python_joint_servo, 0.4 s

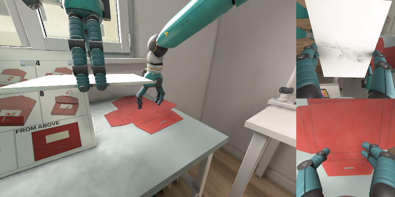R joints 122 29 -114 63 -66 50 -72, 634 -5 785, 17 12 -98, 57 -82 0, 80, tips 0 -50 146, 12 48 147, -12 48 147. L joints 111 61 -68 120 -79 93 107, 412 110 939, -1 0 -100, 92 39 -1, 126, tips 0 78 144, 12 -76 145, -12 -76 146. Torso joints 401. Base. Head 0 20. Camera 191 0 969, 94 0 -34, 0 -100 0
right.servo_j([2.123, 0.504, -1.985, 1.104, -1.153, 0.880, -1.258])
right.gripper.move(0.080)
right.move_thumb(0.000, -0.050, 0.146)
right.move_index(0.012, 0.048, 0.147)
right.move_middle(-0.012, 0.048, 0.147)
left.servo_j([1.933, 1.072, -1.180, 2.091, -1.375, 1.629, 1.866])
left.gripper.move(0.126)
left.move_thumb(0.000, 0.078, 0.144)
left.move_index(0.012, -0.076, 0.145)
left.move_middle(-0.012, -0.076, 0.146)
torso.move(0.401)
base.move(0.000, 0.000, 0.000)
head.move(0.002, 0.348)

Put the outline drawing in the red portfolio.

right.servo_j([2.027, 0.537, -1.790, 1.107, -1.347, 0.985, -1.214])
right.gripper.move(0.081)
left.gripper.move(0.121)
left.move_thumb(0.000, 0.067, 0.149)
left.move_index(0.012, -0.068, 0.148)
left.move_middle(-0.012, -0.068, 0.148)
